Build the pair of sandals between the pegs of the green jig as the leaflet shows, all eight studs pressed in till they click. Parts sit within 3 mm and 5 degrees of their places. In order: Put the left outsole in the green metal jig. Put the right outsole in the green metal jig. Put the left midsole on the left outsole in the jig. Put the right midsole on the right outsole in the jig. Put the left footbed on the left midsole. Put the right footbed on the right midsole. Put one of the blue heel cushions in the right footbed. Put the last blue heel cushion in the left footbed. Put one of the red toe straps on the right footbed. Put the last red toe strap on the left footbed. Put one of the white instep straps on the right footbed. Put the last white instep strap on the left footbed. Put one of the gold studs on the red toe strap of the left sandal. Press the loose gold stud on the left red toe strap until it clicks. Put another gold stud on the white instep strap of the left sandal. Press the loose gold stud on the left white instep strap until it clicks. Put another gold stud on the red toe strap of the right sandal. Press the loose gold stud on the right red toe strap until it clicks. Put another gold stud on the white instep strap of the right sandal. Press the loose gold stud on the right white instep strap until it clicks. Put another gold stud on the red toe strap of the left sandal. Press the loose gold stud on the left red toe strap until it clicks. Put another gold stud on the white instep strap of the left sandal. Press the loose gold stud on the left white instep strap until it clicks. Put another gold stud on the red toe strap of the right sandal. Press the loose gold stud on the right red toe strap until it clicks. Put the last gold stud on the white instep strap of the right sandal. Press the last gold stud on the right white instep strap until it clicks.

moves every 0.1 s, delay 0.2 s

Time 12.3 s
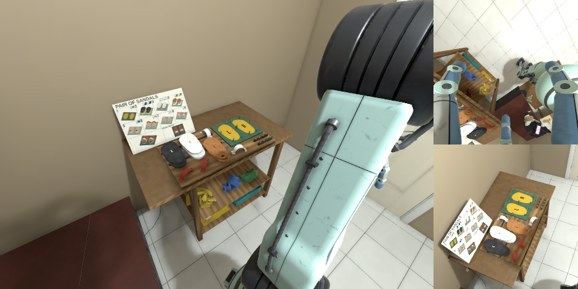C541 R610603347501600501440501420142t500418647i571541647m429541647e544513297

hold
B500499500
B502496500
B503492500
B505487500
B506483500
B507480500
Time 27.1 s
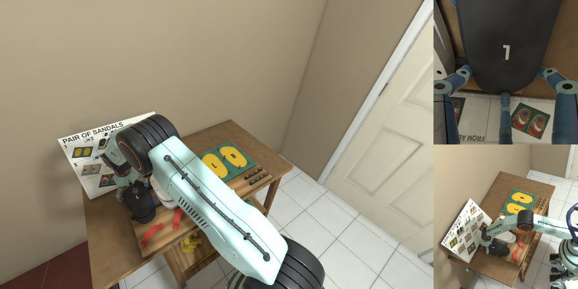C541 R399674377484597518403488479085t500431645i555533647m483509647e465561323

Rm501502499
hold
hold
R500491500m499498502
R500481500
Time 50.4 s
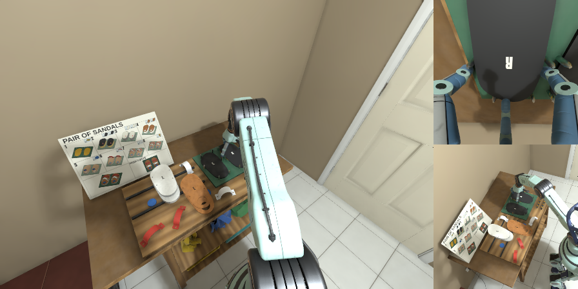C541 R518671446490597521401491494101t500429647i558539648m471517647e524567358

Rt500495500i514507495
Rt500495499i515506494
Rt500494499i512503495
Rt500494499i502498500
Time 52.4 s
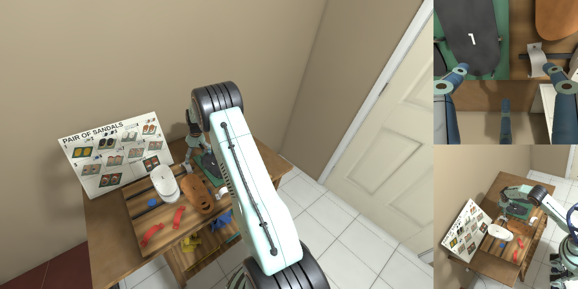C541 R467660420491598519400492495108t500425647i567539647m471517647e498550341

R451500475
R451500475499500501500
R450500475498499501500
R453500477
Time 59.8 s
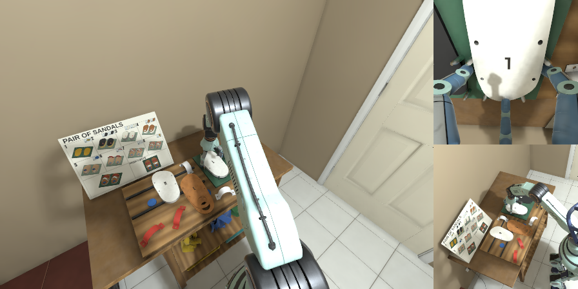C541 R490671428492598518401493493101t500431647i562538647m471517647e508556349

Rt500496500
Rt500496500
Rt500496500m499502500
Rt500496499
Rt500495499m498502499
hold
Rt500497500
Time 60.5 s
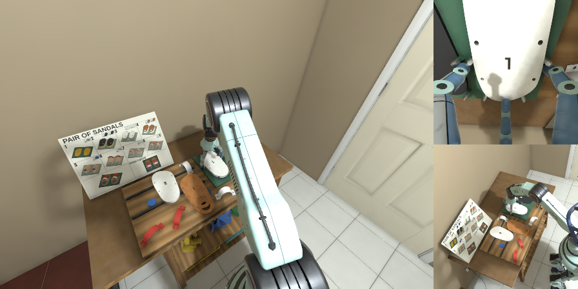C541 R490671428492598518401493493108t500424647i565540646m471517647e508556349

Rt500497500m499501501
R500499500t500494499m500500502
R500489500t500492497m501499502
R498477498t500490496m501499502
R487474491t500488495m501499500
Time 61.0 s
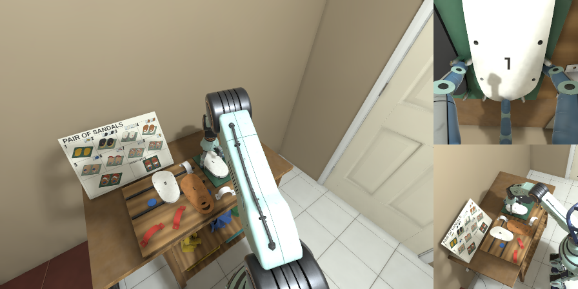C541 R490671428492598517401493492113t500419646i565540646m470518647e508555349

R473478484t500500499
R463488479t500510503i501499500
R458495476499501500500t500515504m500500499
R456500475t500511503
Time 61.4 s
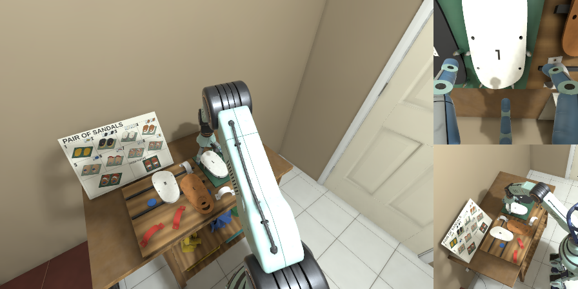C541 R484662424492598518401493493118t500409642i565540646m471517648e505550344

R457500476
R457500475500500501500t500503501
R457500475
R457500475499501501500
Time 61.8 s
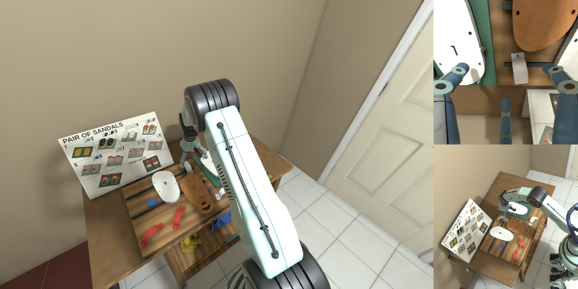C541 R462660412492598517400493494108t500424647i566539646m471517647e495547337

R457500475t500499500
R458502476
R459503476500500501500
R469506482
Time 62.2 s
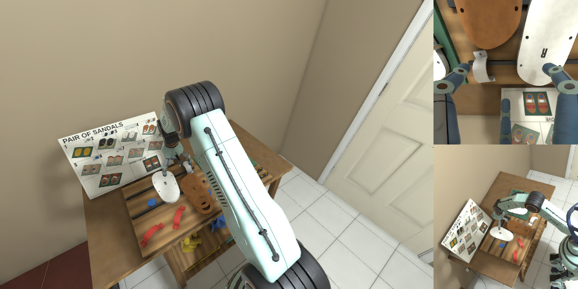C541 R446660402491598517400492495108t500425647i566539646m471517647e488547333

R481507489
R490505495
hold
hold
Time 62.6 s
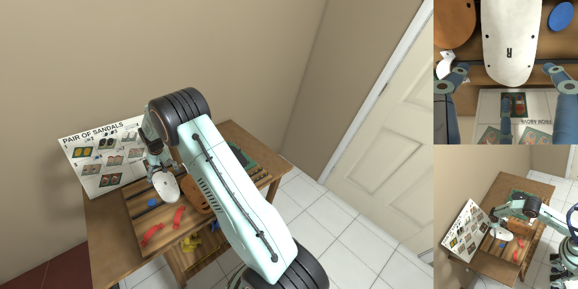C541 R432663394491598517400491495108t500424647i566539646m471517647e482549329

hold
R501508500t500498500
R501516499499500500500
R500518499
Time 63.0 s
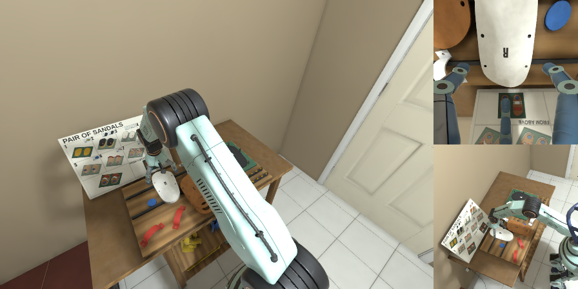C541 R431663394490598517401491495108t500424647i566539646m471517647e481549329

R499516500
R500514500
R500511500
R500506500t500501500
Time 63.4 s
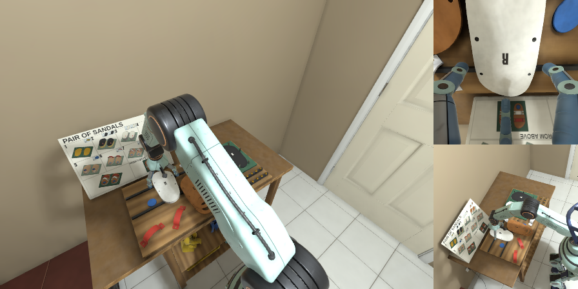C541 R431671394490598516401491495110t500422647i566539646m471517647e479553331

hold
hold
Rt500506500i496497501
Rt500506500i493495502
Rt500507500i493496502m499500500
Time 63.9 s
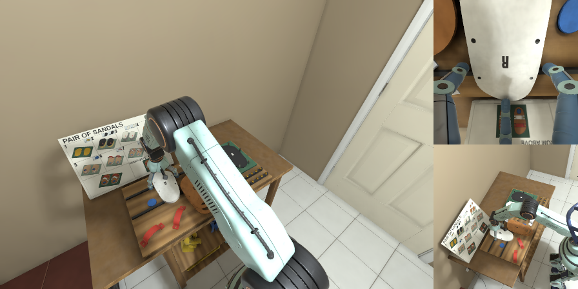C541 R431673394490598516401491495109t500423647i566539646m471517647e479555332

Rt500507500i494497501
Rt500508500i496498500m499501500
Rt500509500i497498500
Rt500511499i497497500
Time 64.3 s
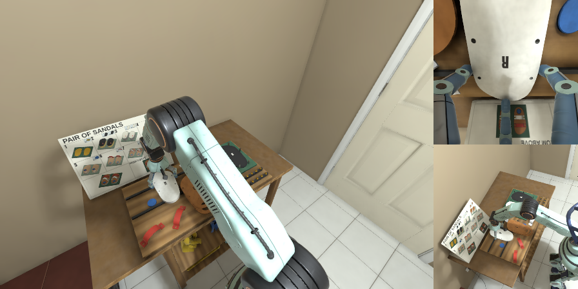C541 R431673394490598516401491495097t500432647i559534648m470517647e479555332

Rt500511499i496495500
Rt500510499m501499500
Rt500507500
Rt500503502
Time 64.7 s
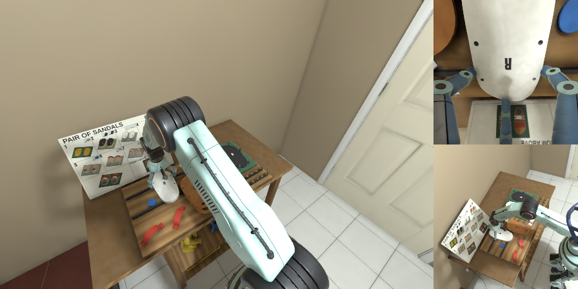C541 R431673394490598516401491495095t500439646i561537646m470518647e479555332

hold
R500497500
R501484500
R503471501
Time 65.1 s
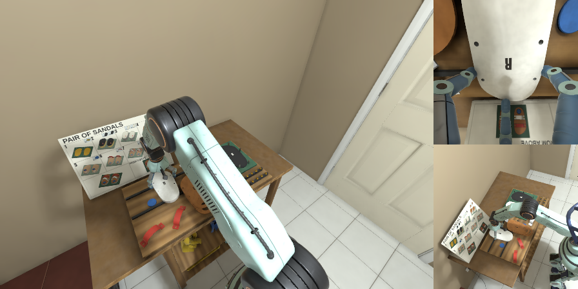C541 R431673394490598516401491495095t500438647i561537646m471517647e479555332

R512466507
R519472512
R515484509
R505495503
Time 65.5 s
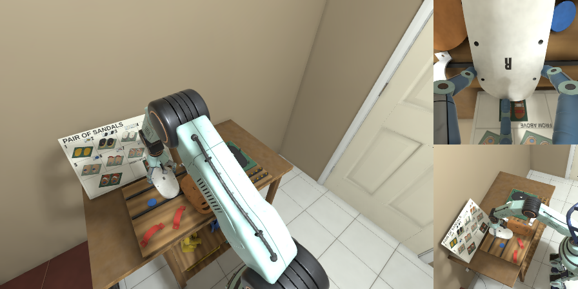C541 R433663395490598516401491495095t500438647i561537646m471517647e482549330

hold
R500500500
R502500501
R512500507
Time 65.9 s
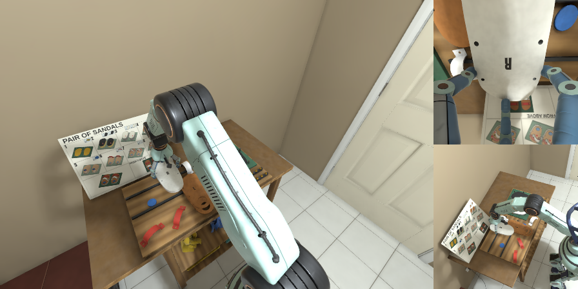C541 R437659397490598516401491495095t500438647i561537646m471517647e485547330

R524500515
R535499522
R542499526
R546500528
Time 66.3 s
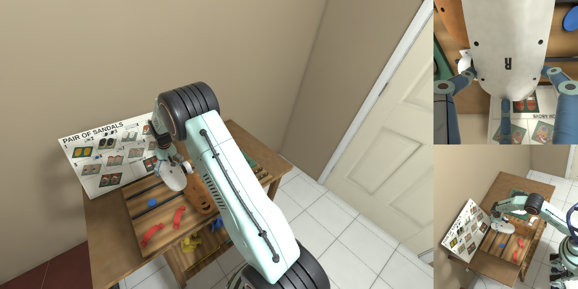C541 R443659401490598516401491495095t500438647i561537646m471517647e487546332

R547500528500499500500
R547500528
R545500527
R545500528
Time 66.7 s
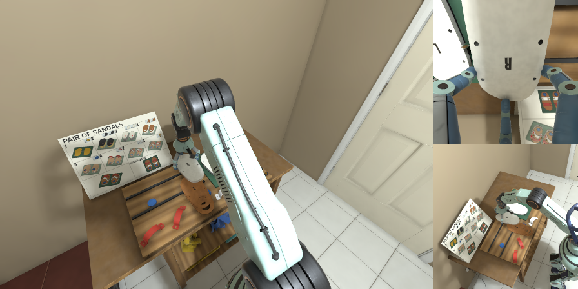C541 R462659413490598516401491494095t500438647i561537646m471517647e496547338

R546500529
R546500528500499500500
R545500527
R545500528
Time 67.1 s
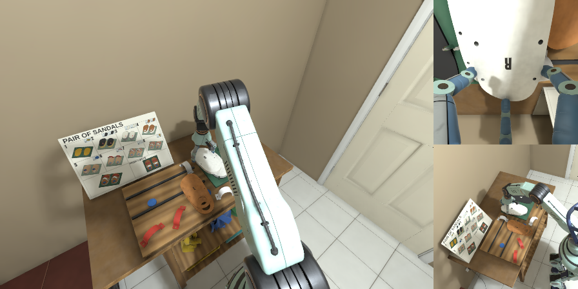C541 R482659425490598516401491494095t500438647i561537646m471517647e506550344

R545500528
R545503528
R543506526
R532510519
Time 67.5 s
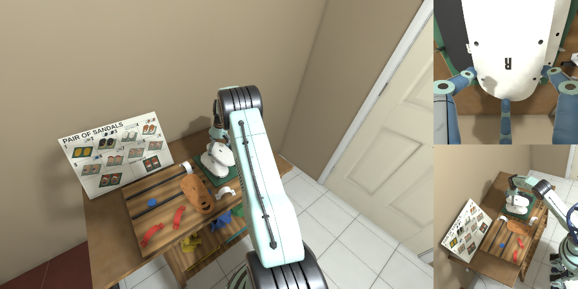C541 R503659437490598515401491493095t500438647i561537646m471517647e516556351

R520512512
R509508506
R503503502
R500500500
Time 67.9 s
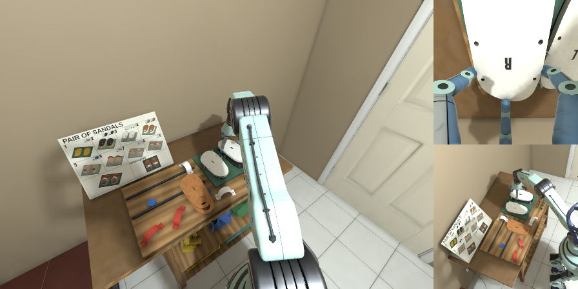C541 R517663446490598515401491493095t500438647i561537646m471517647e524565357

R499500500500499500500
hold
hold
R500503498501502499500
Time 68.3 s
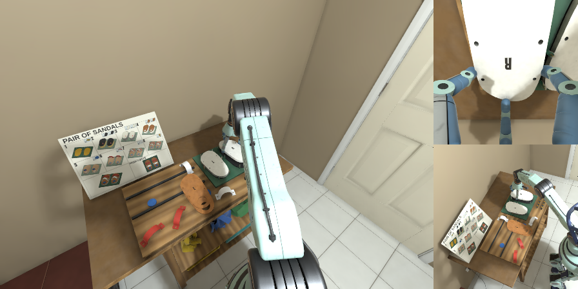C541 R518663447490598515401491492095t500438647i561537646m471517647e524566358

R501507497502503499500
R500510499
R500512500
R500513500
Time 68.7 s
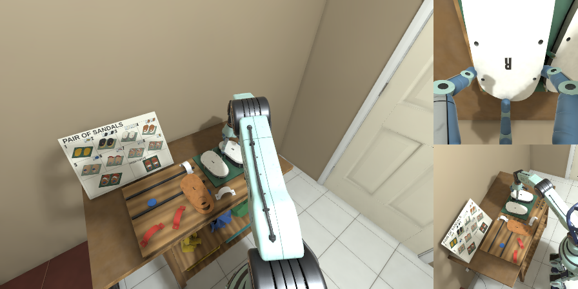C541 R518665446491598517401492494095t500438647i561537646m471517647e524565357

R500512500
R500507500
R500502500
hold
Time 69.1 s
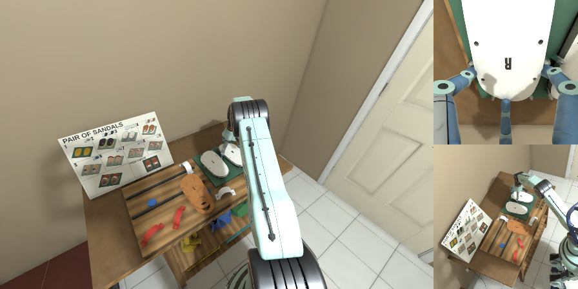C541 R518671446491598517400492495095t500438647i561537646m471517647e524568358

hold
Rt500493500i503502501m506497501
Rt500491499i502501501m505497502
Rt500489498m504498501
Rt500493499i503502500
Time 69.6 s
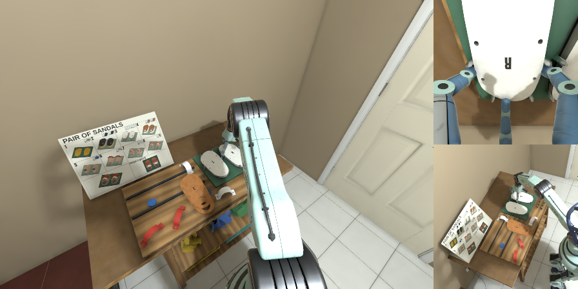C541 R518671446491598518400492495098t500435647i562538647m472516647e524568358

Rt500496500i503502499
Rt500498500
Rt500497500
Rt500497500
Rt500497500
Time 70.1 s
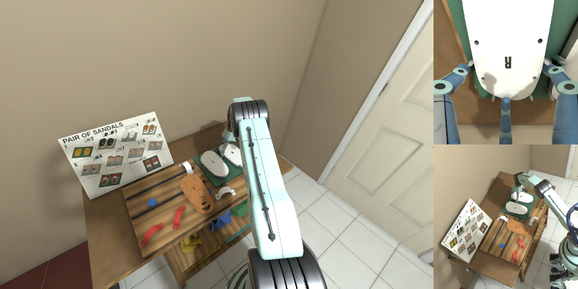C541 R518671446491598518401492495107t500424646i566540646m472516648e524568358

Rt500498500
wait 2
R500488499t500502500
R497475496
R485474484500500500500t500503500i500499500
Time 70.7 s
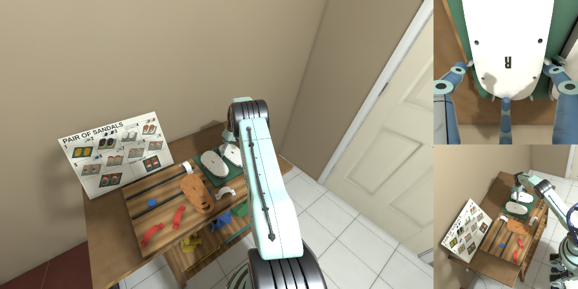C541 R518669446491598518400492495108t500421646i566540646m474515648e524567358

R473482471t500503500
R466491463501499501500t500503500
R462497460
R462499460
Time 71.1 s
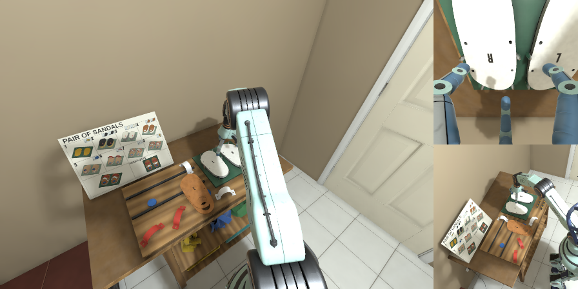C541 R510661437490598518401491494104t500425646i566539646m475515648e520557352

R461500459500499501500
R462500460
R462500460500500501500
R462500460501499501500
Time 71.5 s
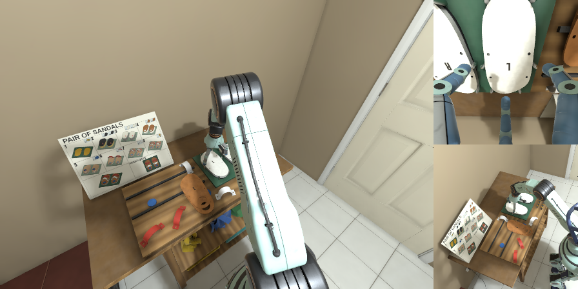C541 R493660420489597520401490493103t500426646i566539646m475515648e511545342

R462500460
R462501460500499501500
R464503462500500502500
R472506470
